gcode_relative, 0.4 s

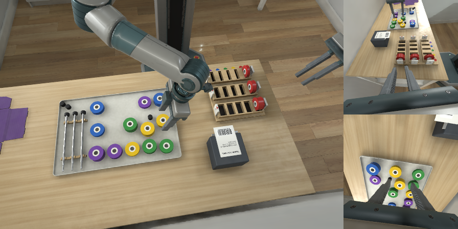R 714 -219 105, -2 -32 -95, 100 -6 -1, 69. L 682 314 166, 9 -66 -74, -99 -12 -1, 28. Base. Camera 1021 -265 786, -42 10 -90, 20 98 2

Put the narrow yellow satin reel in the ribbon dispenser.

T1 G91 G1 X40.6 Y-87.1 Z-19.4 A-14.6 B0.8 C-0.4 S68.8
